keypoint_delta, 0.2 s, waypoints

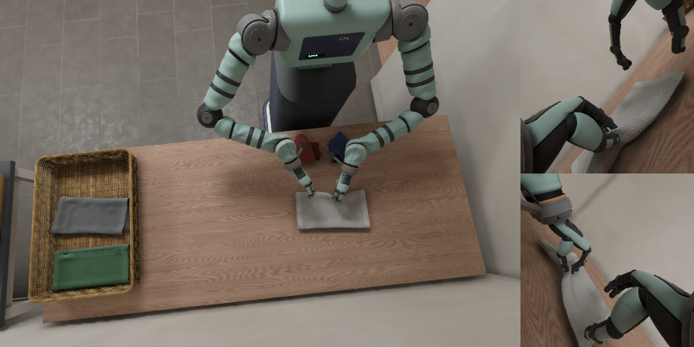R 167 1103 161, 22 90 -37, 46 -43 -78, 59, tips 12 4 105, 18 75 105, 3 75 105. L 289 1143 134, -13 88 -45, 24 47 85, 2, tips 13 -31 104, 19 -45 106, 3 -46 105. Base. Camera 1186, -1 98 20, 100 1 0

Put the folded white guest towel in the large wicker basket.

R500500500498502503502498496t500500500i500500500m500500500 L504492499493494488494497497t501487495i498509496m500505498
